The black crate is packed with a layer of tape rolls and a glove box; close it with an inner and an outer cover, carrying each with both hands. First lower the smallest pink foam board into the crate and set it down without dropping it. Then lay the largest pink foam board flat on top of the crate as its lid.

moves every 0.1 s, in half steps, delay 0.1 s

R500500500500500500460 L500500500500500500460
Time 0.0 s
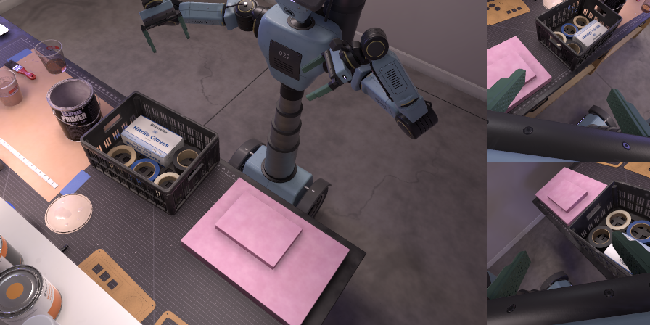C554 R441722528543555428410520461110e425748615 L547709473424565495495501600110e634731461

R505508488500502500460 L500508491500498500460
R513520473502504499460 L500522475499496498460
R524534451504506500460 L499542455501492497460
R530546432504510500460 L500556439501486497460
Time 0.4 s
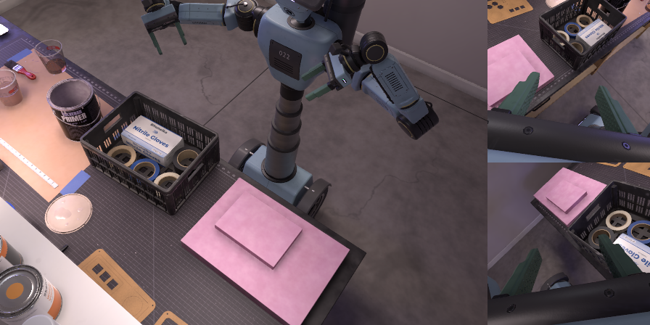C554 R443725524542556428409521463070e425749614 L546712469424565494493502600068e636732461

R536552422506514499460 L499564430500482496460
R539556419506516499460 L500566428499482494460
R537556420506516499466 L499568426501480493468
R536558418508518498500 L501570425501478493500
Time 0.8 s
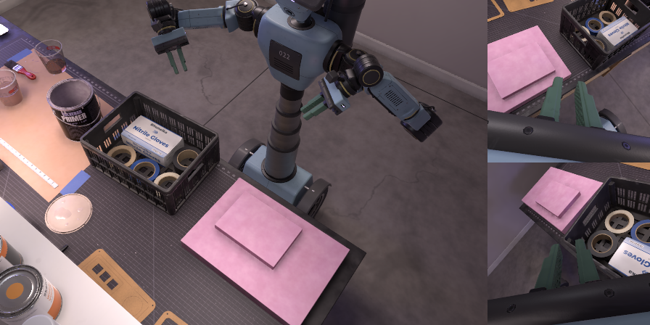C554 R451737507535559427406522474012e425753605 L546726454428568484480502598011e641738463

R536558418508518498500 L501568425499476494500
R539558419508520498500 L501568425499476494500
R537558420509520500500 L501568425501476493500
R536558418509520500500 L501568425501474493500
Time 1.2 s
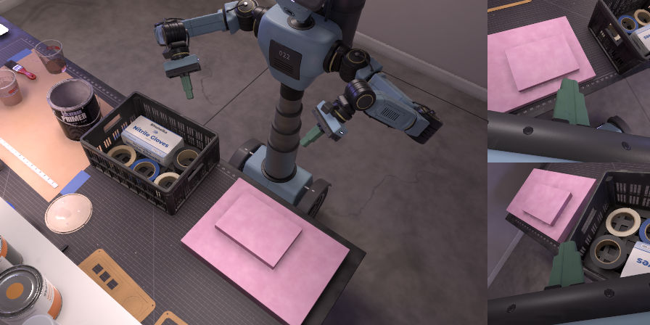C554 R458748492527563427404525487000e427756591 L546740440435571474466503594000e644742465

R536558418509520500500 L501566425501474493500
R535558421508522498500 L502568427501474493500
R536556422510522497500 L502568427499474494500
R537558420511522499500 L502566427498474492500
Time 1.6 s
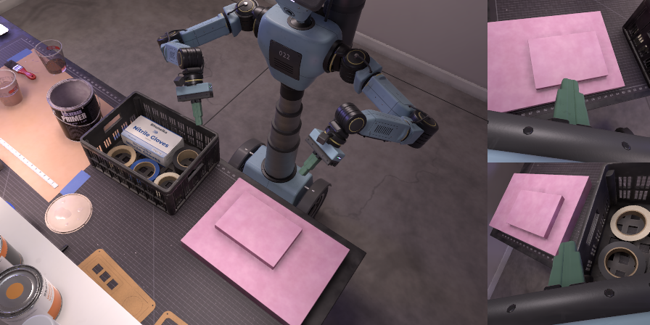C554 R467762472515568428404526505000e432759574 L547757421446575462447505584000e642746464

R537558420509520500500 L502568427500474491500
R535558421508520498500 L502568427501474493500e473514487
R535558421508520498500 L500568428499476494500
R536560422509520500500 L500566428499476494500
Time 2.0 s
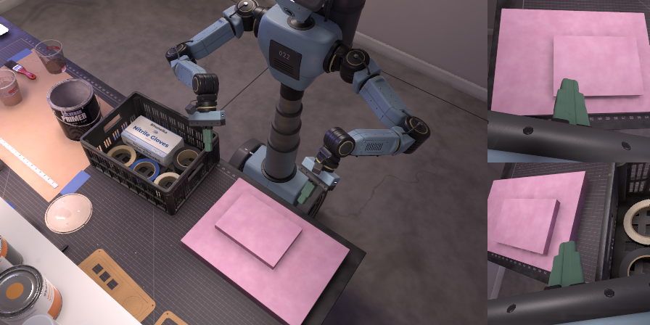C554 R475775455505573432406526522000e442761558 L547771405459578453432508573000e636750461

R536562422509518500500 L501570429501478493500
R534564423508518498500 L502570431499478494500
R530568428506518499500 L501576438500480496500
R525574432506516499500 L498580445500482496500
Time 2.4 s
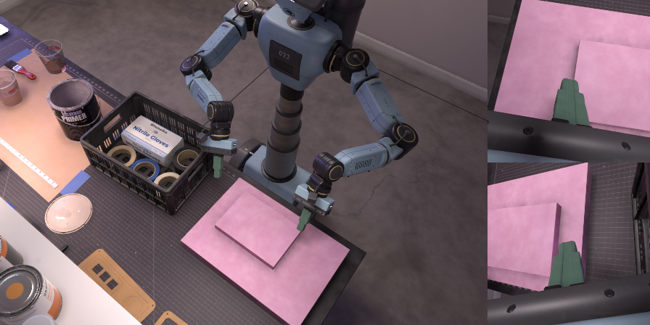C554 R482786440497577436409525534000e458762543 L548785392470580448422512562000e628755458

R516578449506512499500 L498578458500484496500
R506578468504510500500 L496570475498488496500
R496566484502508499500 L496556488499492498500
R495548491 L496542493
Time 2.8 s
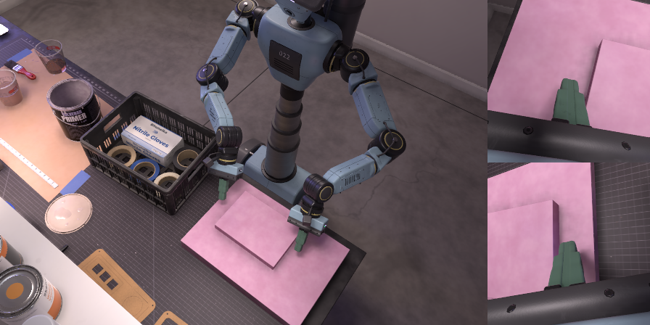C554 R486804428491580440414524544000e473763534 L547803382480581445416515552000e620761457

R495530496 L497526495
R499514498 L499512498
hold
hold
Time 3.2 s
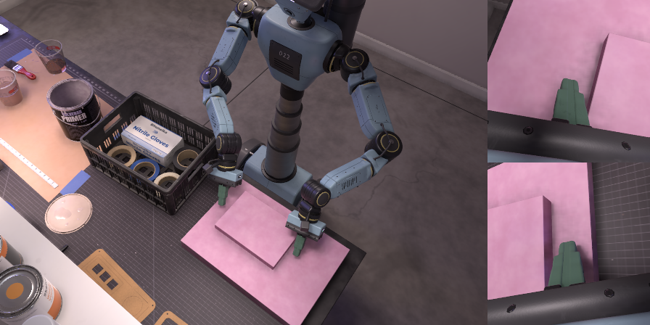C554 R486810427491580440414524545000e476766533 L547808381480581444415514551000e618764457

R502500499
R511504492 L490500503
R521508484 L482502505
R522508482 L478504509
R518506484 L481504512
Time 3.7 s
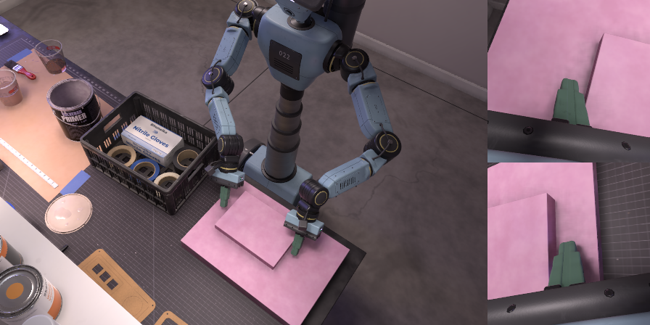C554 R488811425491580440414524545000e480765532 L545808382480581444415514551000e617764457

R515504490 L484502513
R511500492 L489500510
R511490492 L489492508
R514476493 L488478507
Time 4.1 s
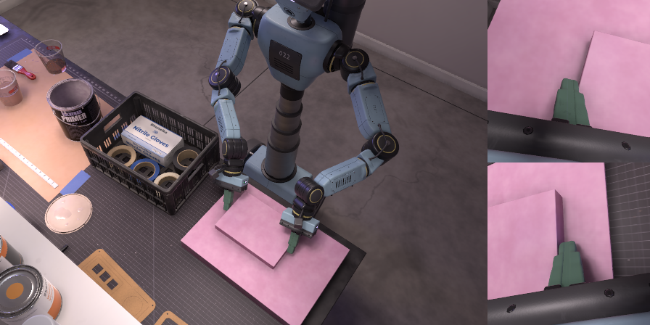C554 R491812423490580441414524546000e485763529 L543809384481581444415515551000e615765457

R513456495 L488458507
R514436497499498498500 L489440508
R512418496500498500500 L487420509
R507404501501500502500 L484408513
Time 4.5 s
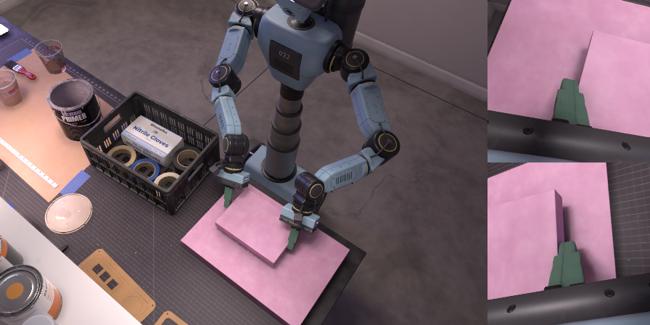C554 R491805422490580441414523546000e485759529 L542803384481581444415515551000e615762456

R489408517504500503500 L467410528501500502500
R468420533504500503500 L446422544
R447438546502502504500 L430440557
R440454554505502504500 L423458565501500502500
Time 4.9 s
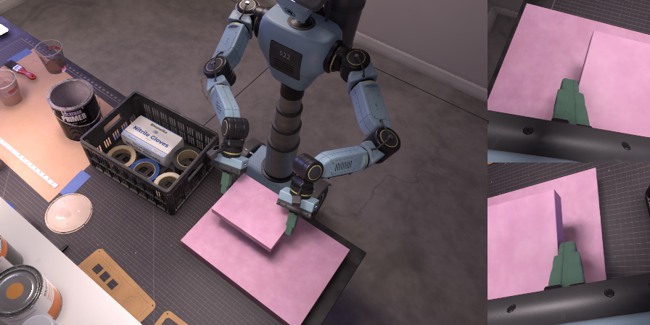C554 R487785426486581444414518548000e478751529 L537783389481581444415515550000e611755454

R438466558505502506500 L423470568e447484494
R434474559505502506500 L421476569501498502500
R431480561505504506500 L418482572
R429482562505504506500 L418486572
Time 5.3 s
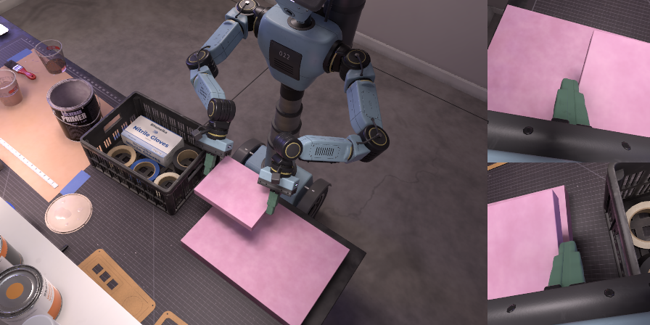C554 R474778437480582447415513551000e463750537 L524776400481581444414515549000e601752453

R429486562506504508500e445506545 L420486571501500502500
R429486562506504508500 L420488571
R427488563506504508500 L418490572501498502500
R425488564506504508500 L416490573
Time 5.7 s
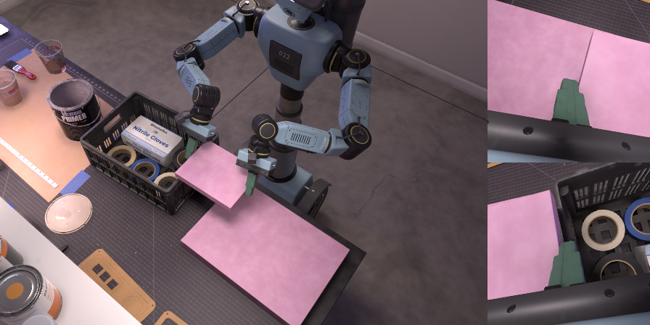C554 R458775450473583452417505555000e450750546 L507773415482581444414514548000e586751454

R425490564506504508500 L418492572
R425492564506504508500 L420494571501500502500
R425494564506504508500 L420496571501498502500e424478531
R425498564506504508500 L418498572e424470536
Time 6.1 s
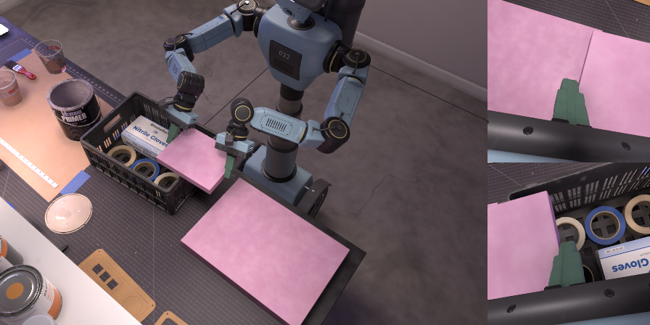C554 R439772466464583457419495558000e440750558 L489771431482581444413514547000e570749459

R426500566505504506500 L417498571
R426500566505504506500 L419502570501500502500
R425502564504504507500 L420504571
R424504562504504507500 L420504571501500502500
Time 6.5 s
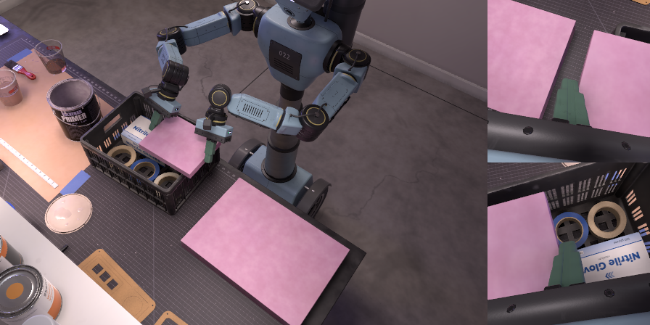C554 R422772479458583462421488561000e433750570 L472771446483581443412514546000e553745468

R428506561503502505500 L423506568501500502500
R435508557505502504500 L429508562
R446512548 L440512554501500502500
R457512538 L449512545
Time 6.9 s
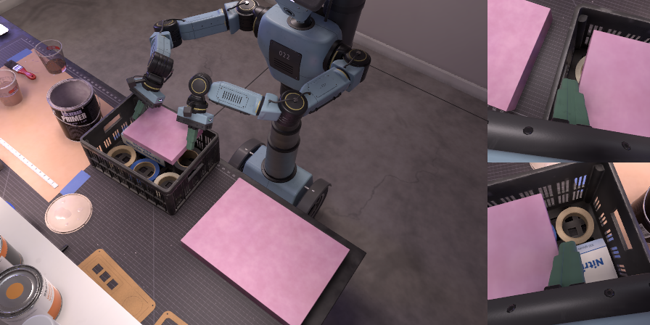C554 R408773491454582465423484562000e428750583 L458772458483581444412513545000e538743481

R468510530 L461510534
R480508522 L470508525
R492504511 L484504513
hold
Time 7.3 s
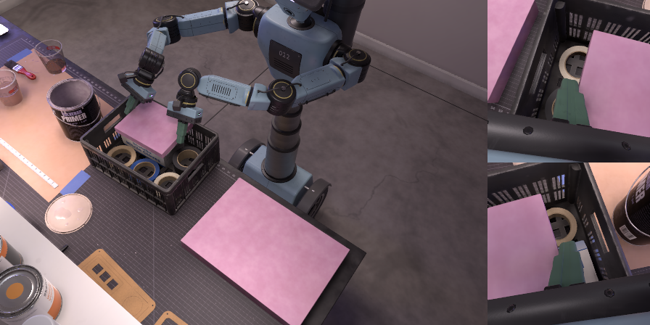C554 R398776499453582466424482562000e426751590 L448775466483581444412513545000e531742492

R504500498
hold
R502502499 L496502502
R502514499 L496514502
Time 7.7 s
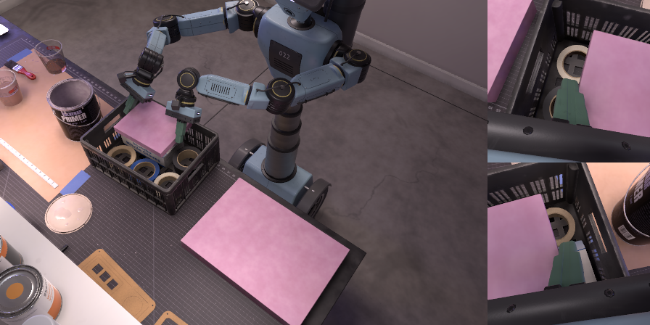C554 R398776500453582466424482562000e426751590 L448775467483581444412513545000e531742492

R504528498 L499528503500500500500
R504546498 L499546503
R502560499 L499560503
R503568501 L499568503
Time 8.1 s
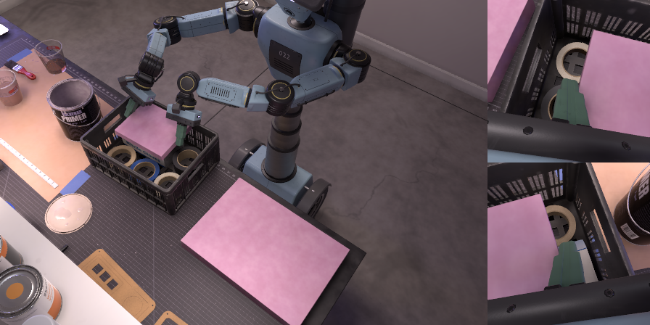C554 R398781500453582466424482562000e426754591 L447780467483581444412513545000e531745492

R503570501 L498568501
R502562499 L498562501
R502552499 L499552503
R503540501 L499542503
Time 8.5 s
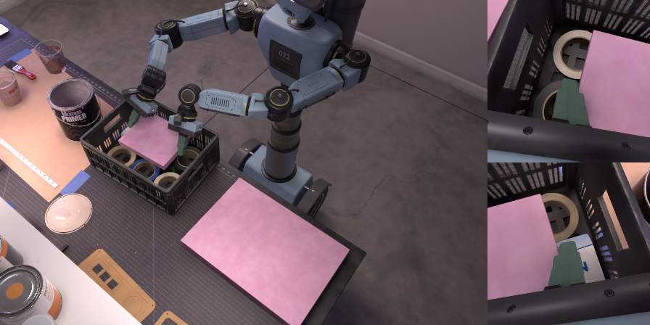C554 R398796500454582466424482562000e427760592 L447794467483581444412513545000e531752493

R503532501 L500532500
R502522499 L500520500
R502516499 L500514500e498498501
R502508499 L500510500
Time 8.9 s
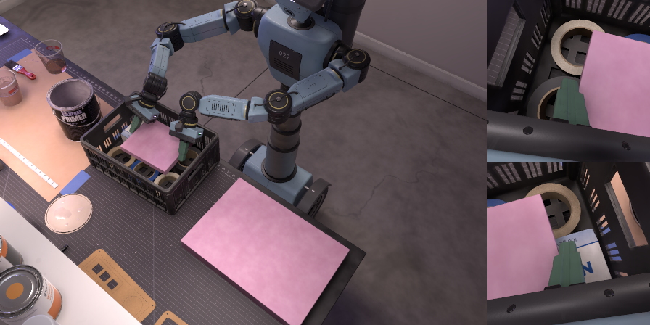C554 R398803500454582466424482562000e428762593 L447802467483581444412513545000e531756493

R502506499 L499504503
R502506499500500500500 L499504503
hold
hold
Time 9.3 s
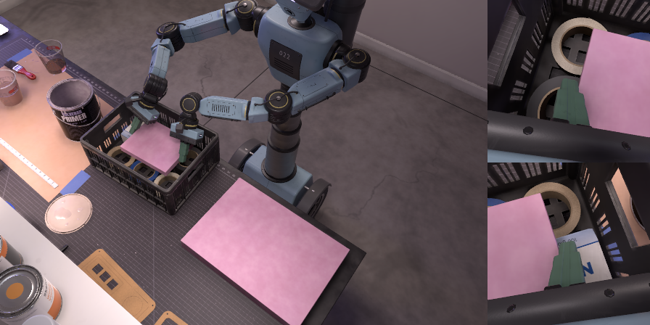C554 R398804500453581466424482562000e428763593 L448803467483581443412513545000e532755493

R494506505 L505502497
R485506510 L515500490
R481504512 L520498487
R483494511 L517494489
